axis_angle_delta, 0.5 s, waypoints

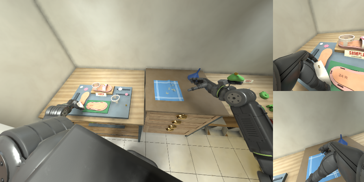R 579 -105 281, 3 84 -55, 100 -6 -5, 81, tips 13 -10 103, 18 89 104, 3 90 105, -11 90 102, -24 88 86. L 260 545 85, 41 -14 -90, -36 -93 -2, 46, tips 12 2 105, 12 -74 106, 5 -37 53, -9 -35 47, -18 -35 43. Base. Camera 121 32 665, 57 26 -78, 41 -91 0

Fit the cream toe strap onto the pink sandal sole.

right position: 0.0 0.0 0.0
left position: 4.7 -7.3 0.1; rotation: -0.02 -0.01 -1.00 29.4; gripper: 3.0; thumb: 0.1 -1.9 0.1; index: 0.1 2.0 -0.1; middle: 0.0 0.0 0.0; ring: 0.0 0.0 0.0; little: 0.0 0.0 0.0
base: 0.0 0.0 0.0
